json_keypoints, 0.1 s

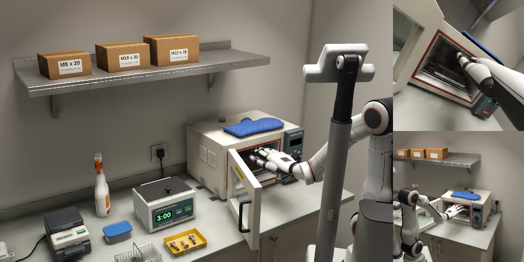R 487 370 108, 41 37 -83, 68 48 55, 36, tips 84 145 105, 37 196 145, 6 209 153, -24 197 147, -60 165 130. Camera -1057 289 906, 91 23 -35, 24 -97 -1
{"arm": {"points": [438.6, 324.6, 208.5, 468.4, 356.1, 93.2, 506.4, 383.0, 123.8], "thumb": [84.3, 145.4, 105.0], "index": [36.9, 195.6, 145.2], "middle": [6.4, 209.1, 153.2], "ring": [-24.2, 197.3, 146.9], "little": [-60.3, 164.8, 129.7]}}

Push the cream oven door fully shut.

{"arm": {"points": [438.7, 324.8, 208.9, 480.7, 364.9, 103.4, 494.3, 374.6, 114.4], "thumb": [87.3, 139.4, 111.0], "index": [32.9, 124.6, 155.2], "middle": [6.4, 142.1, 168.2], "ring": [-20.2, 145.3, 162.9], "little": [-53.3, 138.8, 140.7]}}
